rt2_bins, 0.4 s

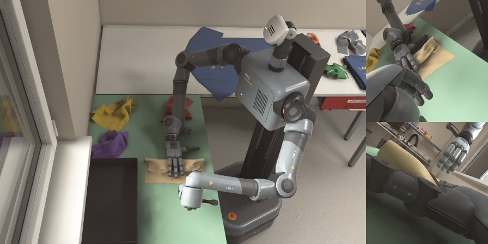R 479 -22 737, 17 40 -90, 38 82 43, 96, tips 124 2 32, 34 146 92, 6 153 101, -22 145 97. L 556 212 846, 0 0 -100, 41 91 0, 41, tips 17 -18 123, 26 -75 125, 6 -75 124, -15 -75 121. Base. Camera 1052 847 2133, -39 -58 -72, -87 48 8

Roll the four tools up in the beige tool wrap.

0 131 134 127 128 128 128 0 128 128 128 128 128 128 128 128 128 128 128 128 128 128 128 128 128 128 146 128 128 128 128 128 128 128 128 128 128 128 128 128 128 128
